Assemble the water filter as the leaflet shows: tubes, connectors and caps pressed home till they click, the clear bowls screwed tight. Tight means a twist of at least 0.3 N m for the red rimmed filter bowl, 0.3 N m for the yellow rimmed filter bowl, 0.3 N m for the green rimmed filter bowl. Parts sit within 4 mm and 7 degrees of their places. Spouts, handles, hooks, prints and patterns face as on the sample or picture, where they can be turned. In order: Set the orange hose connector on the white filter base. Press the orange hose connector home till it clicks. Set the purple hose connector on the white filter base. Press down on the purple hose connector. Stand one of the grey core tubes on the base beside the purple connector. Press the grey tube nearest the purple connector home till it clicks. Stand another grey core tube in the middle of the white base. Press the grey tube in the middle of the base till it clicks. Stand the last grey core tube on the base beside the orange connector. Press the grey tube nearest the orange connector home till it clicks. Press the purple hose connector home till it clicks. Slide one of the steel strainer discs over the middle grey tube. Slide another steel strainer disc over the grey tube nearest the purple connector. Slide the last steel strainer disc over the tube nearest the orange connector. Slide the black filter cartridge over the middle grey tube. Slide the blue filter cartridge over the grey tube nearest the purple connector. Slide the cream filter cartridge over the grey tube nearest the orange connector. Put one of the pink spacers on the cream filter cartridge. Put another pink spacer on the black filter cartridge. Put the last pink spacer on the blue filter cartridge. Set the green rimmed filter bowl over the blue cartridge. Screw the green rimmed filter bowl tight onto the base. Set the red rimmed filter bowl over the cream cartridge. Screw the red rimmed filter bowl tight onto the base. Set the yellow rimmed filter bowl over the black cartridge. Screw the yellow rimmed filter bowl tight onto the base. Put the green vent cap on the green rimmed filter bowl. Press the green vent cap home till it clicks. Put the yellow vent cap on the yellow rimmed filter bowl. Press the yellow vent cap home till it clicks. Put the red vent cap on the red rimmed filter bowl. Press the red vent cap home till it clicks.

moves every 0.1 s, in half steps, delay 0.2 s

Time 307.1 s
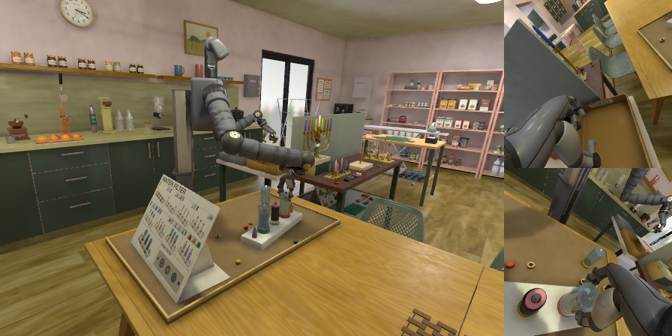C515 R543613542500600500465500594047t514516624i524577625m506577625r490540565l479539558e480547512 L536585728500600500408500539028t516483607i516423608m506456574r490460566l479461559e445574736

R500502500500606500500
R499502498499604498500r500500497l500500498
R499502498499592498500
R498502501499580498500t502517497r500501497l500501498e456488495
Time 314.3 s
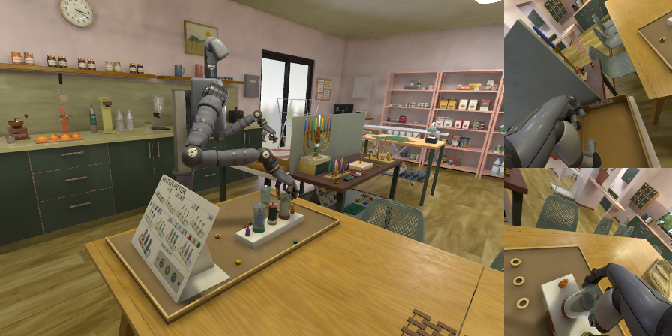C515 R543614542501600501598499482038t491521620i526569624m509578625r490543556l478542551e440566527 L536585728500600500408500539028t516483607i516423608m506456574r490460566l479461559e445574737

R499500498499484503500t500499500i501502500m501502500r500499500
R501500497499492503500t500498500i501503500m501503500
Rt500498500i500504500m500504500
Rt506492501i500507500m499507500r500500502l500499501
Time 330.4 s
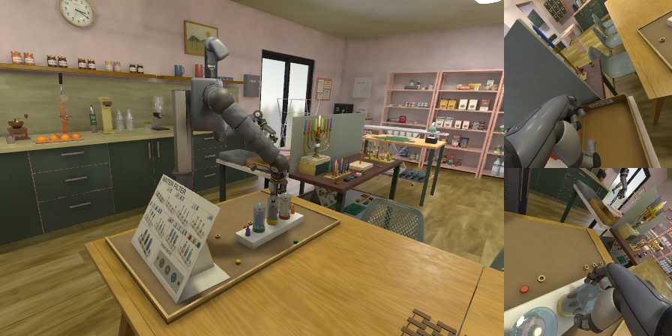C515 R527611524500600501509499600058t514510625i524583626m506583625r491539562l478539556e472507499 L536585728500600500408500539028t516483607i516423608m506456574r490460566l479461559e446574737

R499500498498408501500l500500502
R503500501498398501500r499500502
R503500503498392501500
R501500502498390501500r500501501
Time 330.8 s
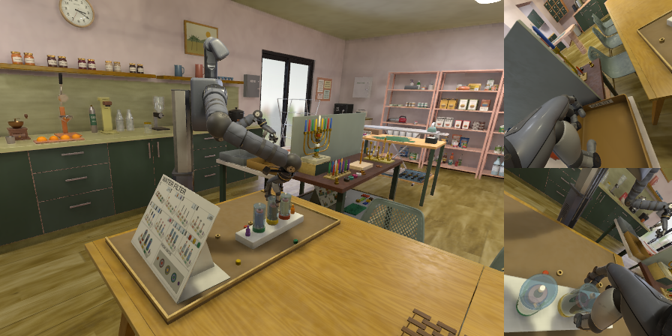C515 R526611523501600500451500587058t515510624i524583626m506583625r491539564l478539559e470529502 L536585728500600500408500539028t516483607i516423608m506456574r490460566l479461559e446574737

R498498501498396501500t500505500i500495500m500495500
R499498498498412501500l501500500e529504511
R500500500499434503500i500495500m500495500e525488504
R500500500501466502500t500504500i500495500m500495500
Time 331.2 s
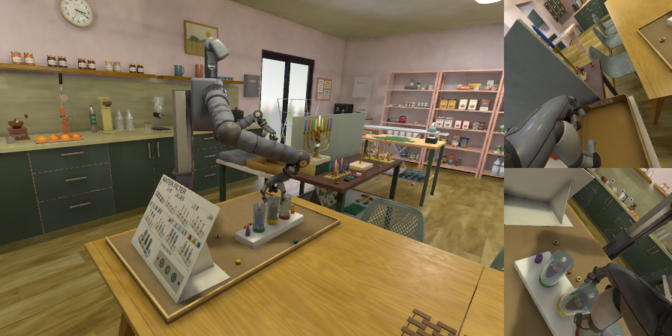C515 R527611523501600500404501529053t515512625i524581626m506581626r490540566l478539559e479538507 L536585728500600500408500539028t516483607i516423608m506456574r490460566l479461559e446574737

R500500500500498500500t500499500i500499500m500498500
R498500501500530500500t500505499i500497499m500497499
R500500500500558500500t500512498i499494499m500495498r500500497l500500498
R500500500500586500500t501519497i499492499m500492498
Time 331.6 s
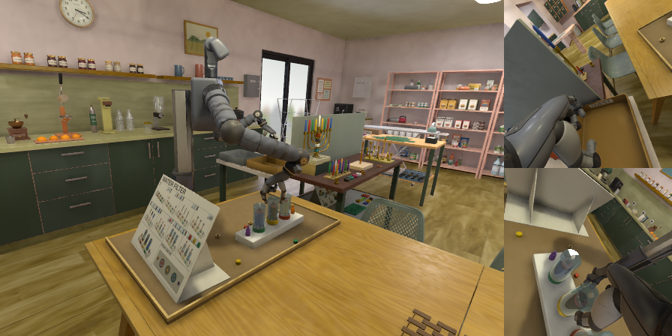C515 R527611523500600500401500511049t515514625i524578626m506578626r491540566l479539559e482536507 L536585728500600500408500539028t516483607i516423608m506456574r490460566l479461559e445574736

R500500500500602500500t501517497i499492499l501500497
R498500501502608499500t502518497i499490499m499491498r500500497
R498500501502608499500l501501498
R498500501502608499500r499500497l500500498
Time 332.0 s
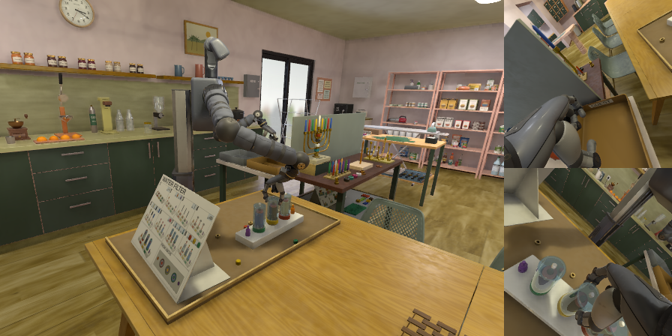C515 R527611523500600499427500569046t515516624i524577625m507577625r491540563l479539557e478534505 L536585728500600500408500539028t516483607i516423608m506456574r490460566l479461559e445574736

R500500500499602498500m500491498r499500497l500500498
R500500500499582498500
R500500500500558500500t502512499i499494499m500494499
R500500500500534500500t500503500i500499500m500499500r500500501l500500501
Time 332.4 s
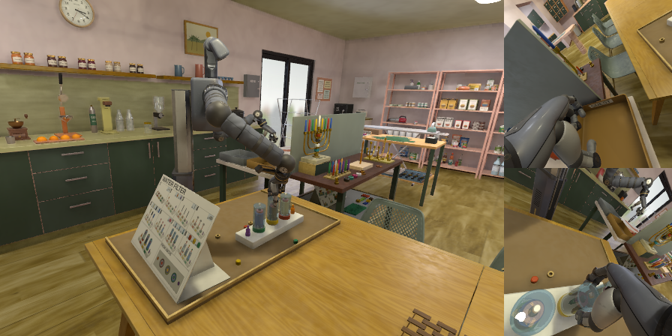C515 R527611523500600500495500600046t514516624i524577626m506577625r490540560l479539554e470519499 L536585728500600500408500539028t516483607i516423608m506456574r490460566l479461559e445574736

R500500500499516498500t500499500i500501500m500501500
Rt500498500i500502500m500502500
Rt500497500i500503500m500503500
R498500501t500496500i500505500m500505500r500500501
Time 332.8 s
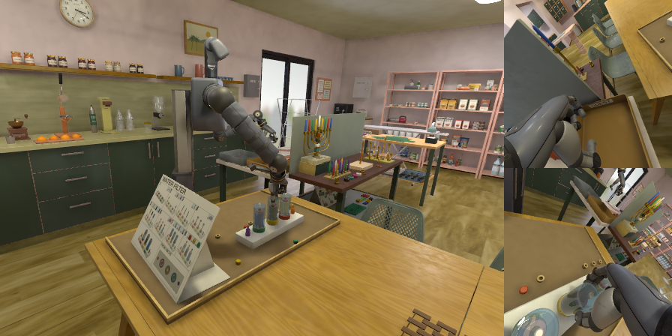C515 R527611523500600499518500598049t515514624i524578626m506578626r490540560l479539555e472506499 L536585728500600500408500539028t516483607i516423608m506456574r490460566l479461559e445574736

Rt500497500r500500502l500500502
Rr500501503l500500503
R500500500500492500500r500501503
R500500500500468500500r500501503
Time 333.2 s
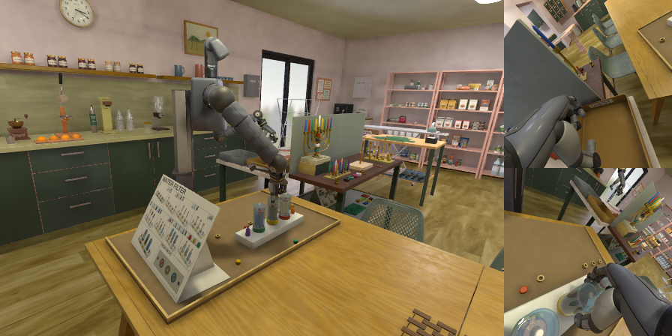C515 R527611523501600500517500598057t515511624i524583626m506583626r490540562l478539556e473506499 L536585728500600500408500539028t516483607i516423608m506456574r490460566l479461559e445574736

R500500500500440500500r500500502l501500502e484582504
R499500498500416500500r500500502
R502500499500400500500
R500502500499392503500
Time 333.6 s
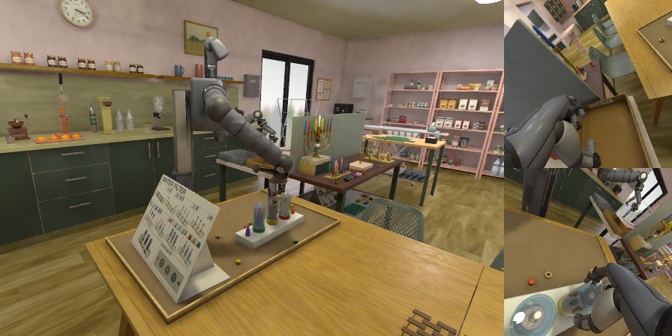C515 R527611523501600500495500600058t515510624i524583626m506583626r490541565l478539558e470515499 L536585728500600500408500539028t516483607i516423608m506456574r490460566l479461559e445574736

R501500502498390501500
R501498502498390501500
R498498501498396501500t500505500i500495500m500495500
R500498500498412501500
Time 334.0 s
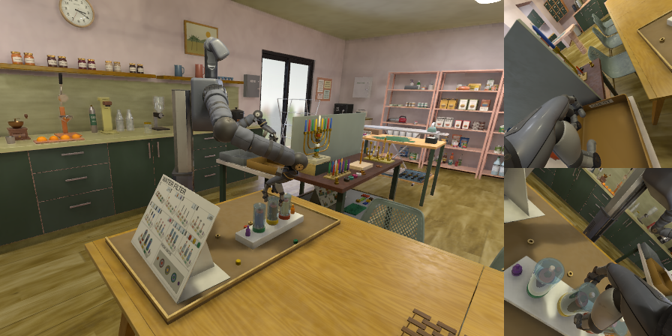C515 R527612523501600501427500569058t515510624i524583626m506583626r490541566l479539559e476533504 L536585728500600500408500539028t516483607i516423608m506456574r490460566l479461559e446574737

R500500500499434503500t500505500m500495500
R498500501499466503500t500504500i500495500m500495500
R498500501500498500500t500499500i500495500m500498500
R500500500500532500500t500501500i500499500
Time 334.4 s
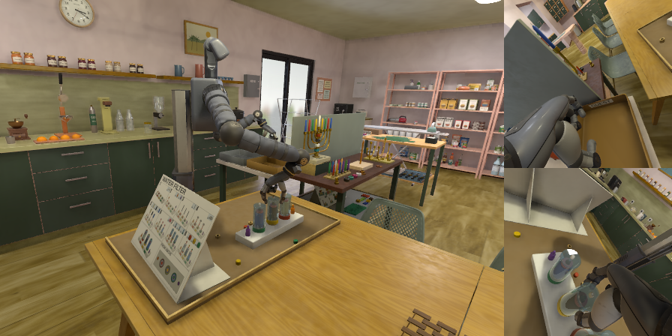C515 R527611523500600500400500508049t515514624i524579626m506578626r490541566l479539559e482537508 L536585728500600500408500539028t516483607i516423608m506456574r490460566l479461559e446574737

R500502500500560500500t501509499i499497499m500497499r500500499l500500499
R500502500500584500500t502516498i499495499m500493498r500500497l500500497
R500500500500602500500t502519497i499492499m500492498e469470479
R498500501500608500500r500500497
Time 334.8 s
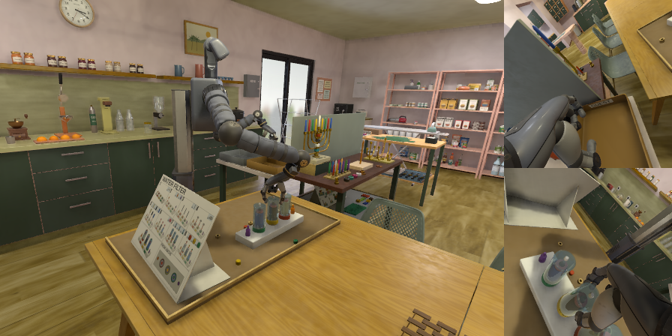C515 R527611523500600500404500529048t515514624i524577626m506577626r490541566l479539559e481537507 L536585728500600500408500539028t516483607i516423608m506456574r490460566l479461559e446574737

R497500499501608497500t501518497i499491499m500491498r500500497l501501498
R497500499501608497500l501501498
R498500501502602499500t502518497r500500497l501501498
R501500502502584499500r500500497l500500498
